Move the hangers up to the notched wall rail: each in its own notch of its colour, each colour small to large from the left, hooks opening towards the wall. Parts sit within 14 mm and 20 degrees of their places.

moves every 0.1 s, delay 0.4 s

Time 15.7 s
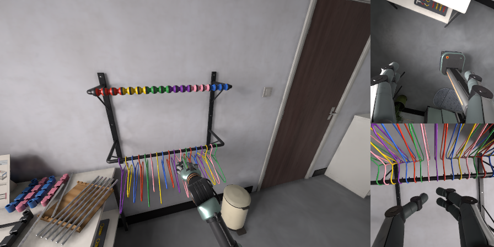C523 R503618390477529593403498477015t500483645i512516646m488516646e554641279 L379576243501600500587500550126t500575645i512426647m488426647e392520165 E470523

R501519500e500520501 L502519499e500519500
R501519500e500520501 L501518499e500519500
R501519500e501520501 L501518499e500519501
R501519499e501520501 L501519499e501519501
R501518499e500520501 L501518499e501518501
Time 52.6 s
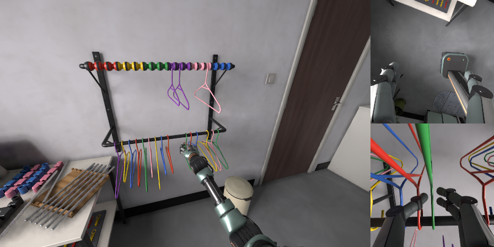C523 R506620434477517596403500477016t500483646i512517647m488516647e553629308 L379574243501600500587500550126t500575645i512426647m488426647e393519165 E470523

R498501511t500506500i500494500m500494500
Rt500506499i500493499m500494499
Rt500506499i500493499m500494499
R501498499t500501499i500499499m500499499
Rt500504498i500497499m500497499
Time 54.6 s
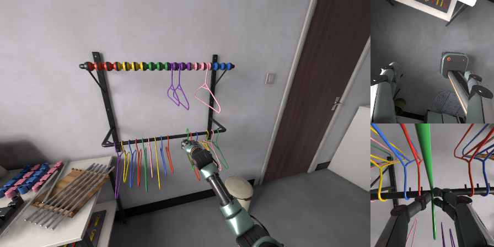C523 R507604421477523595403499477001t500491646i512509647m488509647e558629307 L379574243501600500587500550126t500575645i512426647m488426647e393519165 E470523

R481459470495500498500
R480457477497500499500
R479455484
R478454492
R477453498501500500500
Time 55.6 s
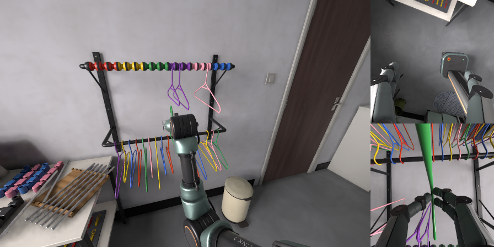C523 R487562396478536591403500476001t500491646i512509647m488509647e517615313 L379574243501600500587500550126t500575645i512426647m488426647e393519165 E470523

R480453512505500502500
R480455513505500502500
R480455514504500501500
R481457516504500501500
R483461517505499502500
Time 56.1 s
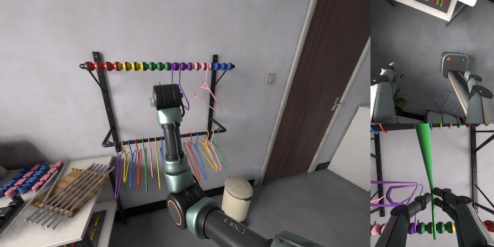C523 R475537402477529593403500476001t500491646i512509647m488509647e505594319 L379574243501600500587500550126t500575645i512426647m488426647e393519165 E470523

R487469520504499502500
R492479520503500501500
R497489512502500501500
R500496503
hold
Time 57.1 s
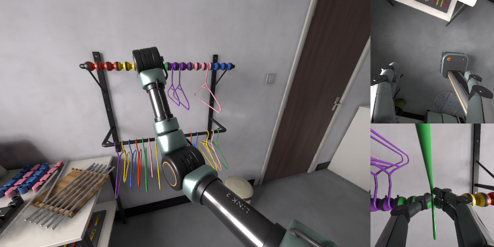C523 R462510415476519595403499476001t500491646i512509647m488509647e502565324 L379574243501600500587500550126t500575645i512426647m488426647e393519165 E470523

R499512510
R500516506
R501517504
R501513503
R502507502
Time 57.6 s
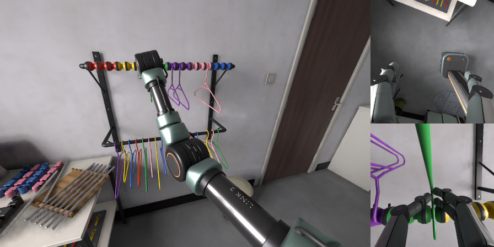C523 R459513425475521594403499475001t500491646i512509647m488509647e505560326 L379574243501600500587500550126t500575645i512426647m488426647e393519165 E470523

hold
hold
hold
R501499499t500504498i500496498m500496498
Rt500501499i500499499m500499499
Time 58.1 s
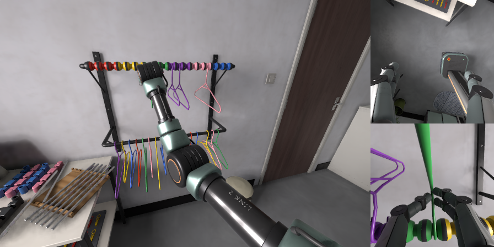C523 R459520427475521595403499474001t500491646i512509647m488509647e505565327 L379574243501600500587500550126t500575645i512426647m488426647e393519165 E470523

Rt500499500i500501500m500501500
Rt500498500i500502500m500502500
Rt500497500i500503500m500504500
Rt500496500i500505500m500505500
R502499499t500495500i500506500m500506500
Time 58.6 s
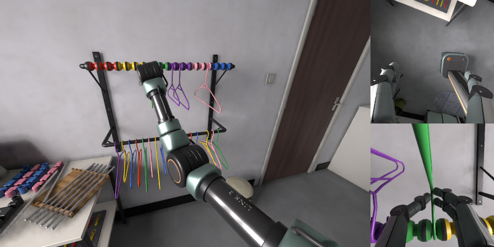C523 R459520427475521595403499474003t500489646i512510647m488510647e505565327 L379574243501600500587500550126t500575645i512426647m488426647e393519165 E470523

Rt500496500i500504500m500504500
Rm500502500
hold
hold
hold
R504497492
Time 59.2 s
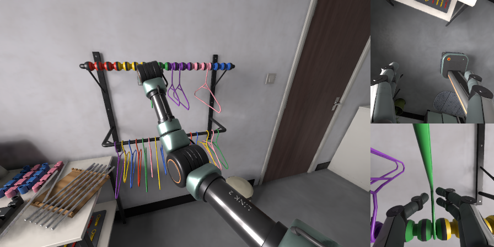C523 R459520427475521595403499474015t500484646i512516647m488516647e505565327 L379574243501600500587500550126t500575645i512426647m488426647e393519165 E470523

R507496484
R509494475
R511493470
R516497469499499500500
R523504472499498500500
R531514475499498500500
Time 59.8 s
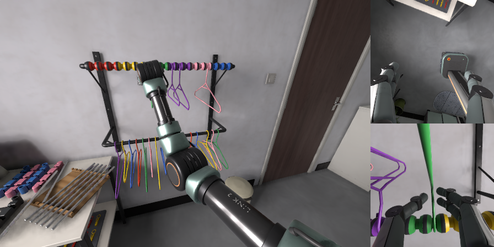C523 R460519422475521595403499474016t500483646i512516647m488516647e504567326 L379574243501600500587500550126t500575645i512426647m488426647e393519165 E470523

R535524478500498500500
R533534480500498500500
R527541483500498500500
R518546489499498500500
R510550494499498500500
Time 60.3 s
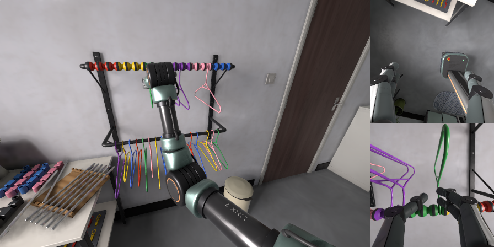C523 R471522407472521594404499472016t500483646i512516647m488516647e504579324 L379574243501600500587500550126t500575645i512426647m488426647e393519165 E470523

R503551500
R497550504500499500500
R492550507500498500500
R489548509
R488547510500499500500
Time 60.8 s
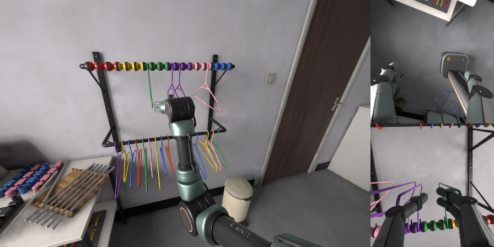C523 R481546400468521592405499468016t500483646i512516647m488516647e513604319 L379574243501600500587500550126t500575645i512426647m488426647e393519165 E470523

R486547511
R485546511500499500500
R485546511
R484547511501499500500
R483546511
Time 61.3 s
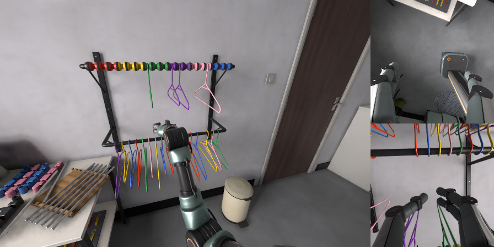C523 R475573405466521592406499466016t500483646i512516647m488516647e518620308 L379574243501600500587500550126t500575645i512426647m488426647e393519165 E470523

R481544510501500500500
R479544510501502500500
R477540511502503500500
R475536512502504501500
R478528514502505501500
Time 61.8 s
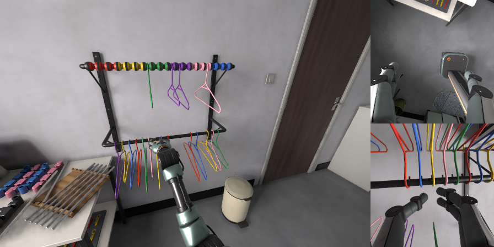C523 R465599412465521591406499465016t500483646i512516647m488516647e520627299 L379574243501600500587500550126t500575645i512426647m488426647e393519165 E470523

R484518514502505501500
R491507509
R498501503500501500500
hold
hold
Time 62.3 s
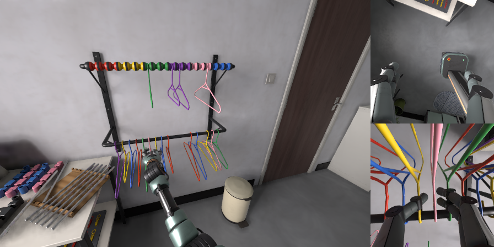C523 R453619419472517595404500472016t500483646i512516647m488516647e514624299 L379574243501600500587500550126t500575645i512426647m488426647e393519165 E470523

hold
hold
R501500507500501500500t500505500i500494500m500495500
R500501513500502500500
R500500510500502500500t500505500i500494500m500495500
Rt500505500i500494500m500495500
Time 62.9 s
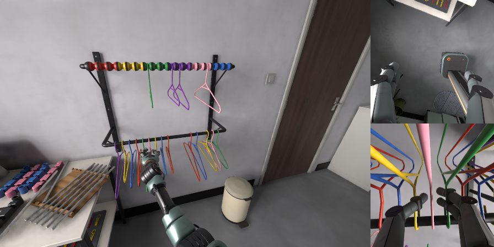C523 R451620421474517595404500474016t500483646i512516647m488516647e512621301 L379574243501600500587500550126t500575645i512426647m488426647e393519165 E470523

R501498500t500505500i500494500m500495500
Rt500505500i500494500m500494500
Rt500503499i500498499m500498499
Rt500506496i500496497m500496497
R502498499t500507496i500495497m500495497
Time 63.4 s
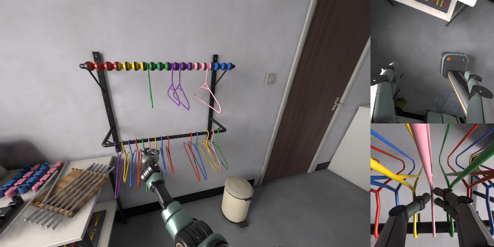C523 R451621424476517596403500476004t500489646i512510647m488511647e511618304 L379574243501600500587500550126t500575645i512426647m488426647e393519165 E470523

R502492497t500508497i500494498m500494498
R503485495i500494498
R503480491500500501500
R504477487
R506480481500499501500
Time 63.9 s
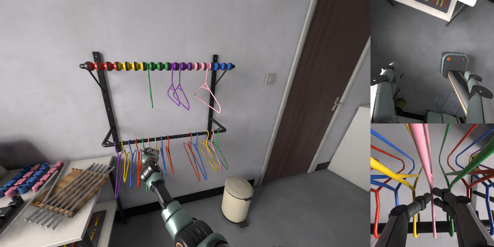C523 R451621425476517596403500476001t500490645i512508647m488509647e511618304 L379574243501600500587500550126t500575645i512426647m488426647e393519165 E470523

R509484479
R511485486496495500500
R513483494491490499500
R516476489489488497500
R519469477489488497500
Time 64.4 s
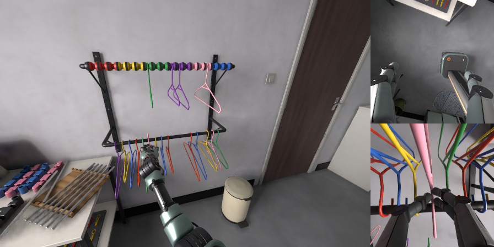C523 R452611419475517595403499475001t500491646i512508647m488509647e510621299 L379574243501600500587500550126t500575645i512426647m488426647e393519165 E470523

R521466467491490497500
R524465462493493497500
R528466464496496498500
R531465468497498499500
R534466474
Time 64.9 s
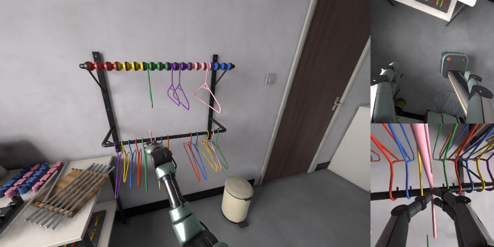C523 R458600410461531587408497460001t500491646i512508647m488509647e516624301 L379574243501600500587500550126t500575645i512426647m488426647e393519165 E470523

R539464478500501500500
R540464484502502501500
R541463488503503501500
R542463491503503501500
R542463494503504501500
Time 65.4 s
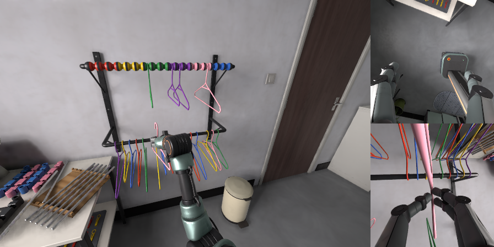C523 R473582391455539580412497453000t500491646i512508647m488509647e520624304 L379574243501600500587500550126t500575645i512426647m488426647e393519165 E470523

R543462498504504502500
R543462501504504502500
R542464508503504501500
R539464515503505501500
R533464523504505501500
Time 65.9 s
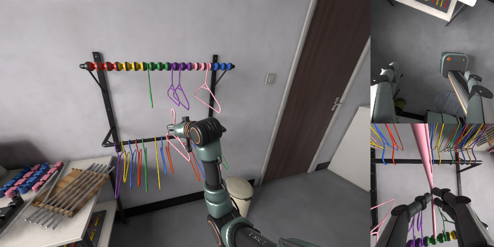C523 R494562385459534584410498457000t500491646i512508647m488509647e538617320 L379574243501600500587500550126t500575645i512426647m488426647e393519165 E470523

R526463529504504501500
R517461534504504501500
R510460537504504502500
R503462537504504502500
R500464538504504501500
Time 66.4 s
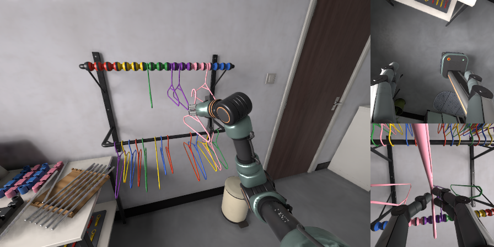C523 R515542391465527590407499464000t500491646i512508647m488509647e566599332 L379574243501600500587500550126t500575645i512426647m488426647e393519165 E470523

R497465540504504501500
R495468541504504501500
R494475536503503501500
R494483529503502501500
R496491517
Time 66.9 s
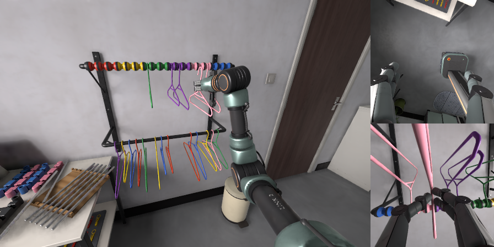C523 R521522412471521593405498470000t500491646i512508647m488509647e555585339 L379574243501600500587500550126t500575645i512426647m488426647e393519165 E470523

R498497505
hold
hold
hold
hold
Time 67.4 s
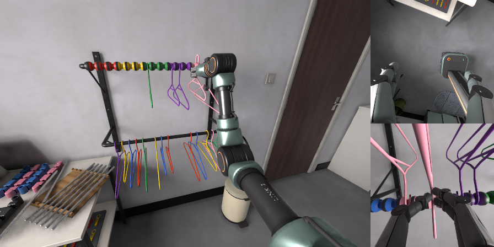C523 R518510429474516595403498474000t500491646i512508647m488509647e544572341 L379574243501600500587500550126t500575645i512426647m488426647e393519165 E470523

hold
R500499499
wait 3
R497499511498500499500
R494499523497501499500
R494502522497501499500
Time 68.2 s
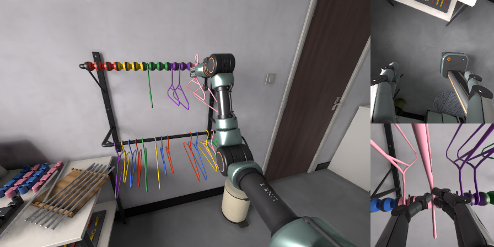C523 R518510429475516595403498475000t500491646i512508647m488509647e543572341 L379574243501600500587500550126t500575645i512426647m488426647e393519165 E470523

R496506514498500499500
R499512509499500500500
R501516505
R501516504500500500500
R500513503
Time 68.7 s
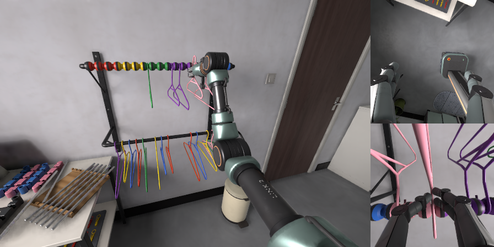C523 R515511438475520595403499475000t500491646i512508647m488509647e540567341 L379574243501600500587500550126t500575645i512426647m488426647e393519165 E470523

R500508501
hold
hold
hold
hold
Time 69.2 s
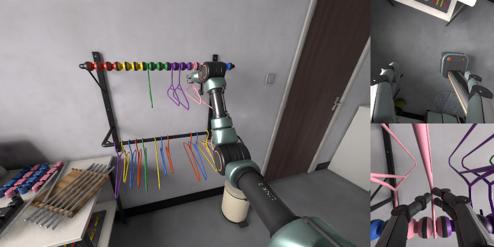C523 R515519441475521595403499475000t500491646i512508647m488509647e541571341 L379574243501600500587500550126t500575645i512426647m488426647e393519165 E470523

hold
R501498499
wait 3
Rt500503499i500497499m500497499
R501499498t500501500i500499500m500499500
Rt500499500i500502500m500502500
Rt500497500i500503500m500503500
R502499499t500496499i500504499m500504499
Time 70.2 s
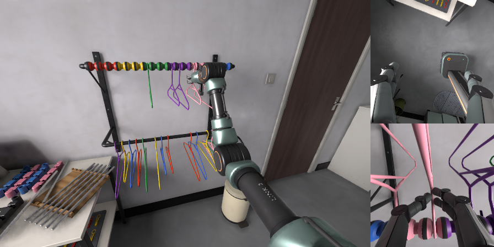C523 R515519441475521595403499475000t500491646i512508647m488509647e541571341 L379574243501600500587500550126t500575645i512426647m488426647e393519165 E470523

Rt500493499i500508499m500507499
Ri500506500m500505500
Rt500497500i500504500m500503500
hold
hold
